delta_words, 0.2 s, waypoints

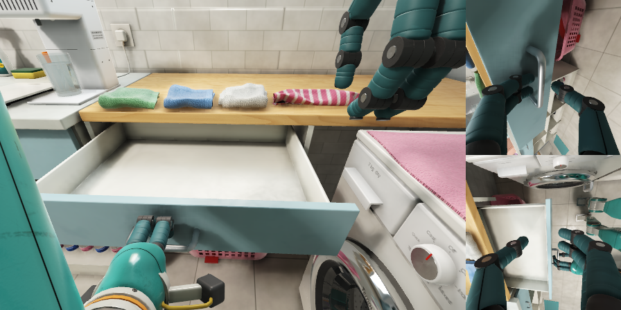R 120 48 194, 0 99 14, -4 14 -99, 47, tips 0 -33 146, 12 32 147, -12 32 147. L -109 278 170, -16 61 78, -2 79 -62, 27, tips 0 21 145, 12 -22 146, -12 -24 146. Base. Head 0 33. Camera 1063, 0 54 84, 100 0 0

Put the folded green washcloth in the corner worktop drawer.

R right 0 open 1t500500500i500500500m500500500 L up 1 near 1 close 3t500500501i500502501m500504501
